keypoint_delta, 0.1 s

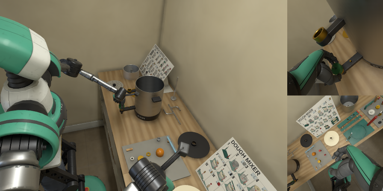R 71 566 312, -19 61 77, 62 68 -39, 30, tips 15 24 125, 24 69 125, 6 69 125, -10 40 66, -22 39 60. L -99 918 986, -1 100 1, 20 1 -98, 35, tips 15 -19 124, 24 -69 126, 6 -70 126, -10 -40 66, -21 -39 59. Base. Camera 1034, 4 64 77, 100 -6 0

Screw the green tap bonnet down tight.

R500500500503504497497498501t500500500i500500500m500500500r500500499l500500500 L500500500490500515511501483t501482497i499508498m500507498r500500498l500500497 B500500500
